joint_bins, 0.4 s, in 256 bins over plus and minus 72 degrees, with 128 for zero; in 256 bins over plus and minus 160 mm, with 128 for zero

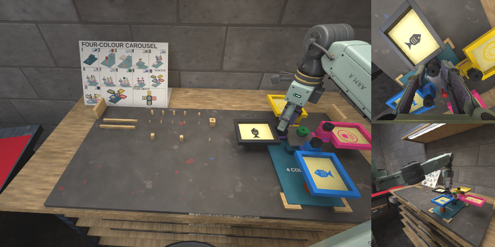R joints 78 104 -78 89 -76 102 -39, 682 -283 168, 0 0 -100, 80 -60 0, 35. Torso joints 618. Base. Camera 239 5 553, 73 5 -68, 7 -100 0

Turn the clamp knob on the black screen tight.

128 129 127 128 129 127 48 75 127 128 128 128
